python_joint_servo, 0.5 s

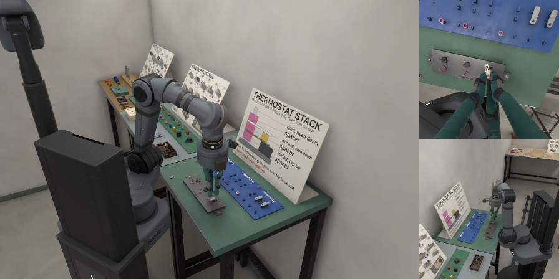R joints -25 116 6 103 -22 89 39, 217 -214 61, 8 5 -100, 36 -93 -2, 12. Torso joints 585. Base. Camera -506 -617 713, 76 43 -48, 49 -87 -1
arm.servo_j([-0.429, 2.031, 0.099, 1.792, -0.379, 1.558, 0.687])
arm.gripper.move(0.012)
torso.move(0.585)
base.move(0.000, 0.000, 0.000)

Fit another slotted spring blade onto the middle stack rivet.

arm.servo_j([-0.560, 1.990, -0.114, 2.080, -0.351, 1.367, 1.331])
arm.gripper.move(0.000)
